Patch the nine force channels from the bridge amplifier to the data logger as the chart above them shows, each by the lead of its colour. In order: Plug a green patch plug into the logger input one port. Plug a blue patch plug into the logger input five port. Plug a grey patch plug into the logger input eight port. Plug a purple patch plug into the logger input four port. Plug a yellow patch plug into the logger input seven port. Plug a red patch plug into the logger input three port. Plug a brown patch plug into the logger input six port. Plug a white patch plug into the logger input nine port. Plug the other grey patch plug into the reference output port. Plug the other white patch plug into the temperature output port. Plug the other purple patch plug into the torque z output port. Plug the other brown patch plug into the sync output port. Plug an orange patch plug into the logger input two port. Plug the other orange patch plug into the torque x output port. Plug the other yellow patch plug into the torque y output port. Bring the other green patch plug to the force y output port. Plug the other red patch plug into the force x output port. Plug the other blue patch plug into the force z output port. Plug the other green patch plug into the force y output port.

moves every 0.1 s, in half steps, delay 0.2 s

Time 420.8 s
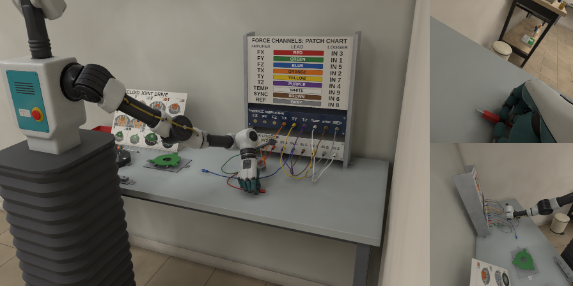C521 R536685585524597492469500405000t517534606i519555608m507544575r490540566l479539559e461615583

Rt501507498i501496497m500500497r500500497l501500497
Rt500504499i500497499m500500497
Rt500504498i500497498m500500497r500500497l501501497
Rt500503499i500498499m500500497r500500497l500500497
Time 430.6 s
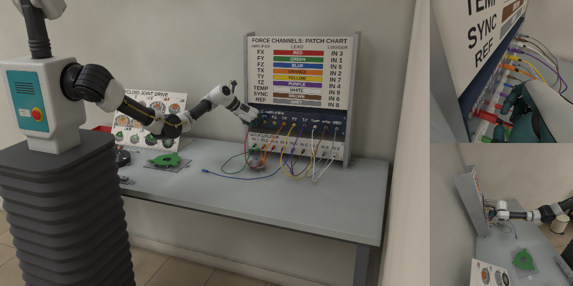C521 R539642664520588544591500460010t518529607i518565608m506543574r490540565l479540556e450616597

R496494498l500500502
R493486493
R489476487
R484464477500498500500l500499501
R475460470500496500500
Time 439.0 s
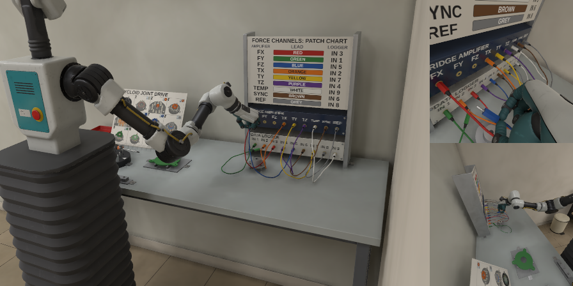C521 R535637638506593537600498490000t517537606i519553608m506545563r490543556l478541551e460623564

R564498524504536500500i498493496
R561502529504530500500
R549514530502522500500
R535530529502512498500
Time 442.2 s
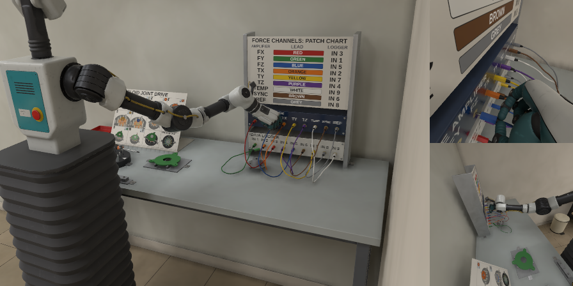C521 R559641652520588544591500460000t518537607i520553609m506545563r490543556l478541552e461608593

hold
hold
hold
R495494507
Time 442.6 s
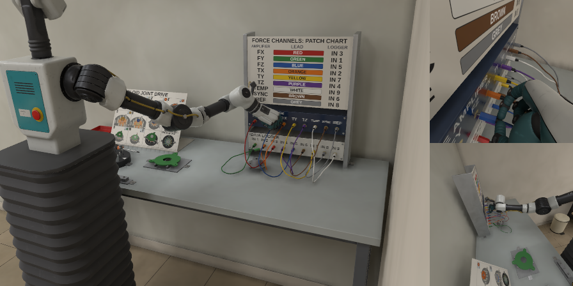C521 R559641653520588544591500459000t518537607i521554609m506545563r490543556l478542551e461607594

R495494512
R496494518
R496494524
R497494528
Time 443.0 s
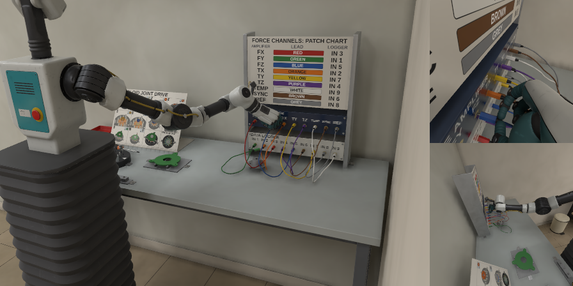C521 R559641653520588544591500459000t518537607i521554609m506545563r490543556l478542551e461606595

R497494530
R498496526
hold
hold
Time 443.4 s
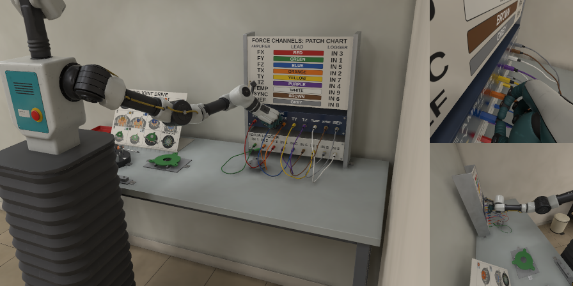C521 R560641655520588543591500459000t518537607i521554608m506545563r490543556l478542551e461603598

hold
R499496510
R498496500
R495496494
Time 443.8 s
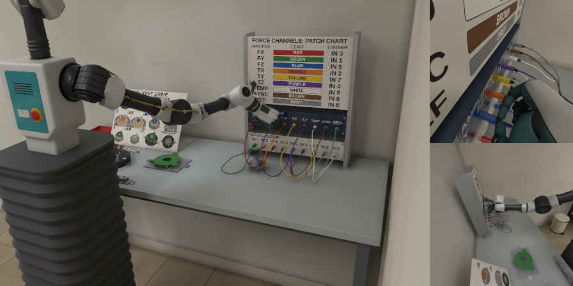C521 R560641655520588544591500459000t518537607i521554608m506545563r490543556l478542551e461603598

R495498492
hold
hold
R494496497
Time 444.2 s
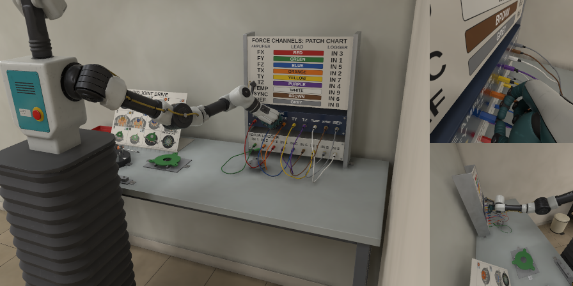C521 R560641654520587544592500460000t518537607i521554609m506545563r490543556l478542551e461606595

hold
hold
R498496498t500508496i499491495m500500501l501499501
R498496502t500501499i499498497m500499505r500498504
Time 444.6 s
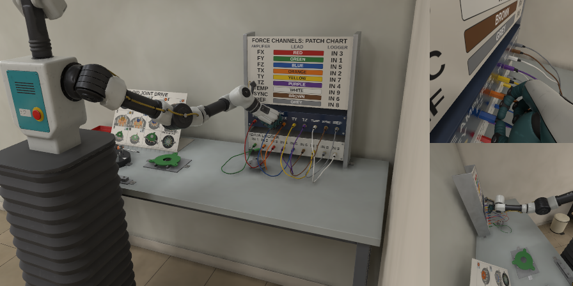C521 R560641654520587544592500460000t518537607i521554609m506545563r490543556l478542551e461606595

R498496502t500495501i499508499m500501507r500496506l501497505
Rt500492500i499511499m500499507r500498505l501498508
Rt499492500i498511500m500500503
Rt500496499i499505500m500499505r500500502
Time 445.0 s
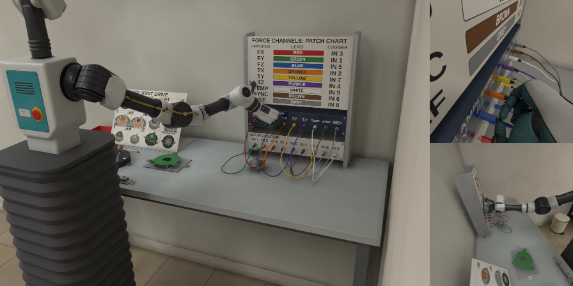C521 R560641654520588544591500460004t518533607i519560607m506544570r490540561l479539556e461605596

Rr500500502
Rm500500502r500500502
Rm500500501r500500502
Rr500500502
hold
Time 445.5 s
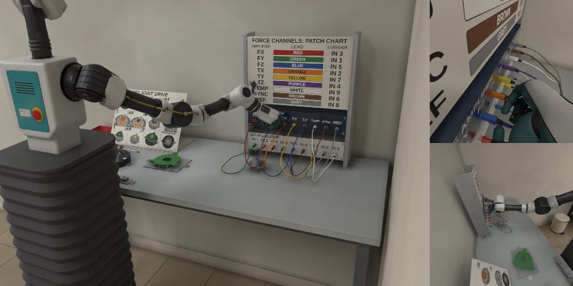C521 R560641655520588544592500460010t518529606i518565607m506543574r490540564l479539559e461605596

hold
R494490497
R491482493
R491474487
R488468483
R480460474500502502500
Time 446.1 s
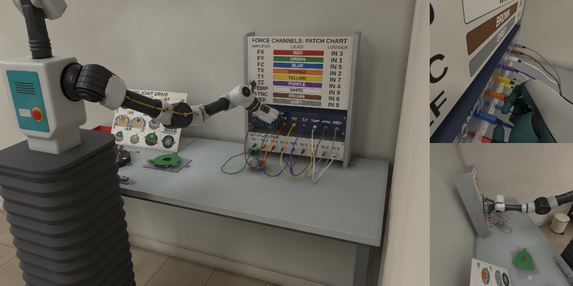C521 R559640654520588544592500460010t518529606i518565607m506543575r490540566l479539559e461606594

R471454466498506502500
R454452462492514505500
R438456463487522507500
R429466474485528509500
